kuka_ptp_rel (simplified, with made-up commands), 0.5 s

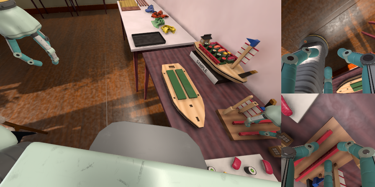R joints 80 92 -86 116 -124 103 146, 323 -495 118, -1 0 -100, 89 45 -1, 44, tips 0 -30 146, 26 15 146, -26 15 147. L joints 124 70 -92 109 -130 151 -2, 369 393 359, 0 -1 -100, 96 29 0, 46, tips 0 31 146, 26 -15 147, -27 -15 147. Torso joints 361. Base. Camera 96 10 586, 58 8 -81, 14 -99 0

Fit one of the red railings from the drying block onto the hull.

R: PTP_REL {A1 -3.28, A2 0.14, A3 -0.88, A4 -15.14, A5 4.41, A6 -6.71, A7 -1.08}
R: GRIP(44.2)
